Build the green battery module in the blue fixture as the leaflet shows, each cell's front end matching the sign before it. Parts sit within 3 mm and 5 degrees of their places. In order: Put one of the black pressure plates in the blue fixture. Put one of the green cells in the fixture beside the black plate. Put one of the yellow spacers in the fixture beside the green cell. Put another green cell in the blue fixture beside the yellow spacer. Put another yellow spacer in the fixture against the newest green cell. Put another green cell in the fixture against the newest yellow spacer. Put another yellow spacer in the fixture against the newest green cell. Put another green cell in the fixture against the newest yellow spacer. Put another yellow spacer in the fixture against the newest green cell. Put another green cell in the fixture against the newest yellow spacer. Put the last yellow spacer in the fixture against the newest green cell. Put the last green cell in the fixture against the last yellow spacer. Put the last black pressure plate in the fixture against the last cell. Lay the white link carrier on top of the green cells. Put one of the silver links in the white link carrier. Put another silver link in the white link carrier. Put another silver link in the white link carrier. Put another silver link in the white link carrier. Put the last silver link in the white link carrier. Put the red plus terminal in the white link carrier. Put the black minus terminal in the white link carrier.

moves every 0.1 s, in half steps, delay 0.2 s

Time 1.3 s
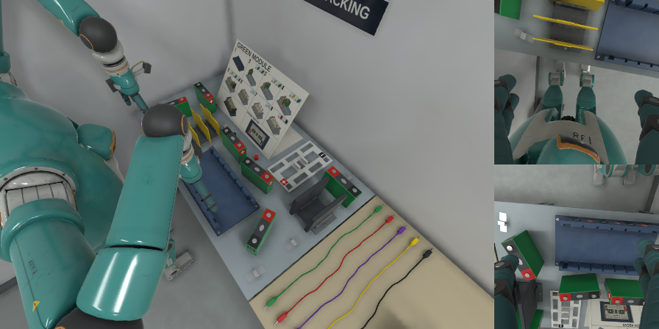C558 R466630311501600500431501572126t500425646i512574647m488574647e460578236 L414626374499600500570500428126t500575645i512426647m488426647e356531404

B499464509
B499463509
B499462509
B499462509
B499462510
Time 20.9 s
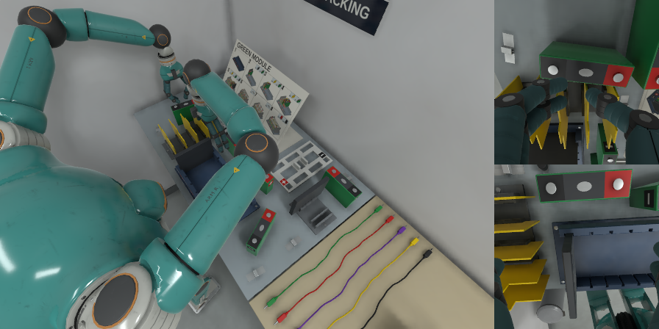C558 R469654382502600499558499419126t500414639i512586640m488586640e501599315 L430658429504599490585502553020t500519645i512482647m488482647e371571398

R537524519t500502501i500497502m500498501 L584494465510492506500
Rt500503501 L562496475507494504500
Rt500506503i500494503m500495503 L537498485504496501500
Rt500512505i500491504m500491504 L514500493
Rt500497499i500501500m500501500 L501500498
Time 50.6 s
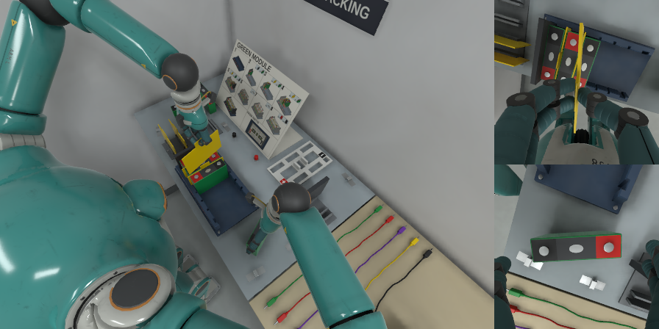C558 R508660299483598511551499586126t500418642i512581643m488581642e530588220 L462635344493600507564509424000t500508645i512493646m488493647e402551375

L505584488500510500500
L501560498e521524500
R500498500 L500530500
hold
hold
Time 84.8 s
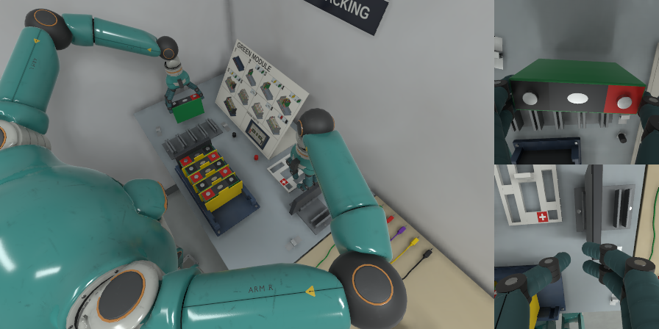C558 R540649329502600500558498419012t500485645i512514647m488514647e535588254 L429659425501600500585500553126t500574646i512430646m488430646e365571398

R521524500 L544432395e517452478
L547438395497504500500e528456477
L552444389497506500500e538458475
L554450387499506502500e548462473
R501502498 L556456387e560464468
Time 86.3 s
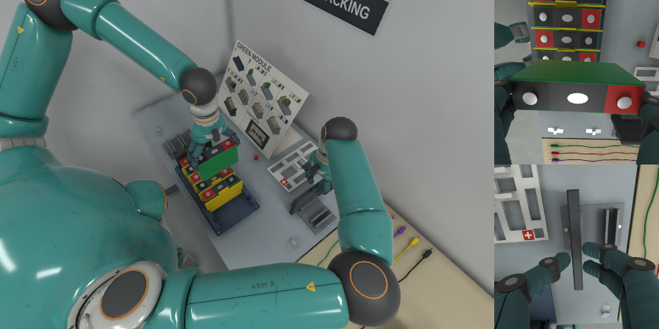C558 R547654328502600499558498419012t500485645i512514647m488514647e535590255 L474634335499600501580500560126t500573646i512430646m488430646e412547363

L529556430500498500500
L509566465500502500500
L494568495498506499500
L486556509498506499500e510520506
L488538511e505510504
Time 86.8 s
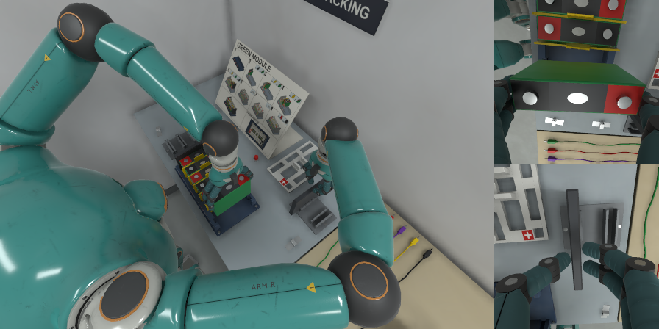C558 R547654328502600499558498419012t500485645i512514647m488514647e535591255 L480652320498600501580501560126t500573646i512430646m488430646e425556353

L493516508
L497502503500502500500
hold
hold
L498494499
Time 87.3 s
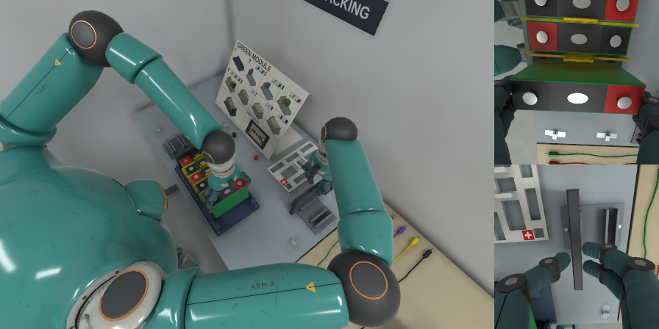C558 R547654328502600499558498419012t500485645i512514647m488514647e535590255 L479656322499600501581501559126t500573646i512430646m488430646e426557354

hold
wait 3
Rt500493500i500507500m500507500 L493506505
R499504502 L491520508502498501500
R497524500502500501500 L491532511
R498544499502500504500 L495536506
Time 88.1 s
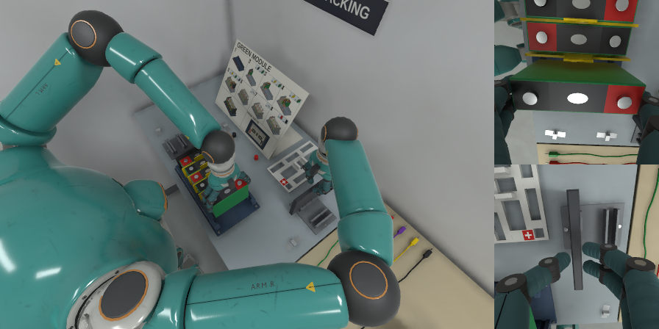C558 R547654328502600499558498419018t500482645i512517647m488517647e535591255 L478658322499600501580501559126t500573646i512430646m488430646e427558354

R500546497 L496536505
R500534500 L496528502
R497516500 L496520502
L496512502
L499504502
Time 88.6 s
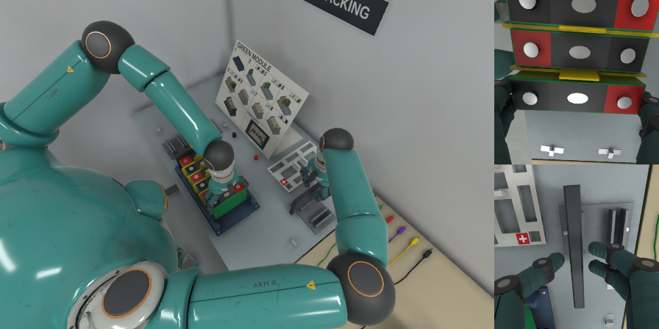C558 R547664328500600500558500419026t500478645i512521647m488521647e536595255 L477668324498600501580501560126t500574646i512431646m488430646e429563355

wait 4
R500500500
hold
hold
Rt500504500i500496500m500496500 L500502500t500479506i500518504m500517504
R500502500t500511500i500489500m500489500 L500500500t500493503i500506502m500506502
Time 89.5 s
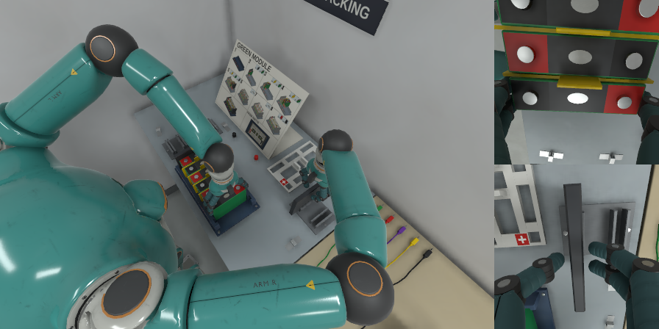C558 R547664328500600500558500419026t500478645i512521647m488521647e536595255 L477670324498600501580501560126t500574646i512430646m488430646e430564355

Rt500505499i500495499m500495499 L499478502501496498500t500501500i500499500m500499500
Rt500502500i500497500m500497500 L500456500500488500500t500502500i500498500m500498500
Rt500501500i500498500m500498500 L500448500500466500500t500503499i500497500m500497500
Rt500510497i500492498m500492498 L500458500500446500500t500505497i500495499m500495499
Rt500519492i500485494m500485494 L500464500498434499500t500507496i500491496m500491496
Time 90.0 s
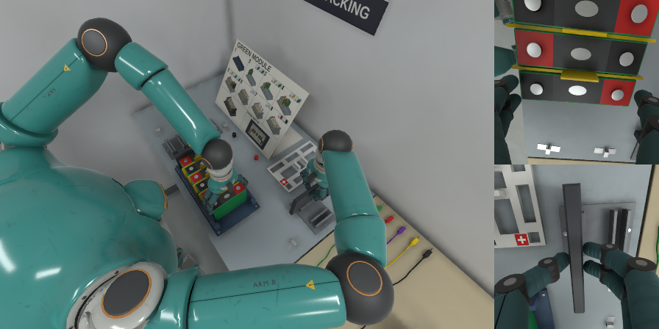C558 R547664328500600500558500419013t500484645i512514647m488514647e536595255 L477662324499600501568500573126t500577645i512427646m488427646e427559354

Rt500523489i500482492m500482492 L500466500498430499500t500505497
Rt500520489 L500474500497442500500
R500494500t500519490i500484493 L500482500499460502500m500498499
R500472500t500518491m500484493e498480499 L500490500500478500500i500499500
R497448503501498498500 L500496500
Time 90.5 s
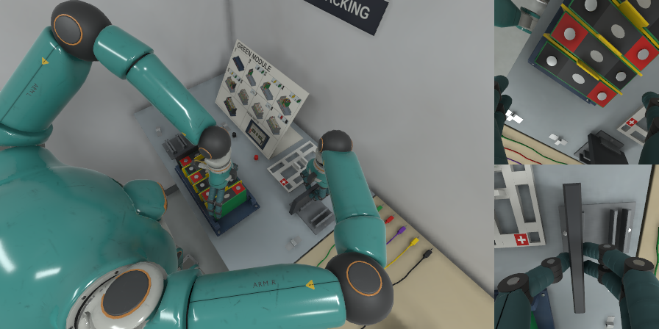C558 R547664328500600499558500419008t500487644i512513646m488513646e536595255 L477655324499600500526501597126t500582642i512419642m488419642e424551350

R485438514501490498500
R466444526500480500500i500485494m500485494
R441454549500466500500
R418464566500452500500
R407474573500446500500t500517492
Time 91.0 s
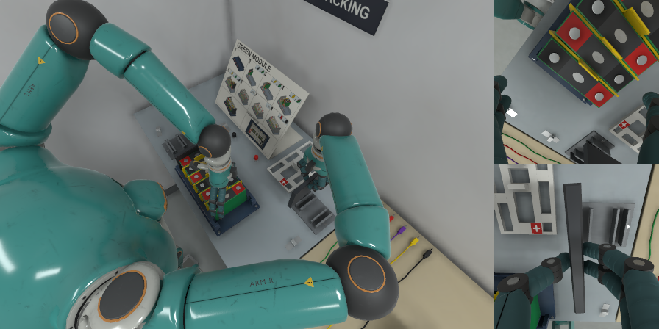C558 R537650336501600500573500432008t500487644i512513646m488513646e535589260 L477655324499600500523500597126t500582641i512419643m488419642e424551349

R407480573501446498500
R410484572501446498500
R415488566500450500500
R433492553500460500500t500516493e471494563
R454496537500472500500
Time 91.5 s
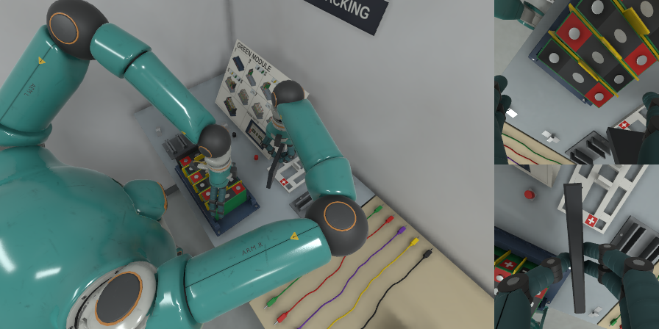C558 R515646354501600500596499471008t500487644i512513646m488513646e529589280 L477655324499600500523500597126t500582641i512419643m488419642e424551349

R479496518500486500500
R493500505
Ri500486494m500486494
hold
hold
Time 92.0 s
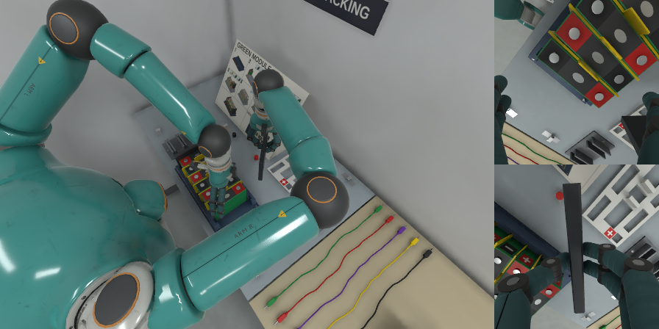C558 R509646359502600500599498484008t500487645i512512646m488512646e526588286 L477655324499600500523500597126t500582641i512419643m488419642e424551349

B500499494
Rt500515493i500487495m500487495 B500497484
B500495472
B500492461
B501490451
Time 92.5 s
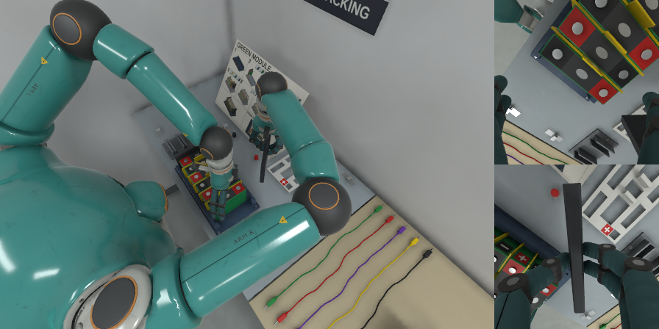C558 R515646352502600500597498478009t500487645i512513646m488513647e527588280 L481654319499600500529500596126t500582641i512419643m488419642e428551348

B501489443
B500487435
B500486429
B500485425
B500485423
